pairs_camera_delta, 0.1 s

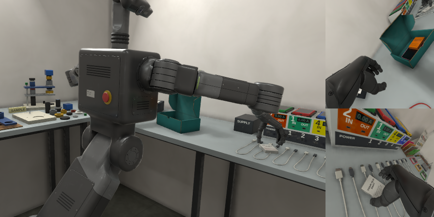R 492 150 1183, -6 98 19, 100 5 1, 74, tips 15 2 124, 21 91 126, 4 91 125, -12 91 122, -27 93 108. L -111 -100 1610, 12 97 23, -96 17 -21, 32, tips 15 -23 125, 21 -70 126, 3 -70 125, -13 -70 122, -27 -72 109. Base. Camera 395, 5 -98 -19

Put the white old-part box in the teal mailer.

R: position x=-2 y=+3 z=+1 rotation rx=+0.1 ry=+0.0 rz=-0.1 grip=+1 thumb thumb_x=+0 thumb_y=+0 thumb_z=+0 index index_x=+0 index_y=+0 index_z=+0 ring ring_x=+0 ring_y=+0 ring_z=+0 little little_x=+0 little_y=-1 little_z=+0 | L: position x=+0 y=+0 z=+0 grip=+1 thumb thumb_x=+0 thumb_y=+0 thumb_z=+0 index index_x=+0 index_y=+0 index_z=+0 ring ring_x=+0 ring_y=+1 ring_z=+0 little little_x=+0 little_y=+0 little_z=+0 | base forward=+0 left=+0 turn_left=+0.0
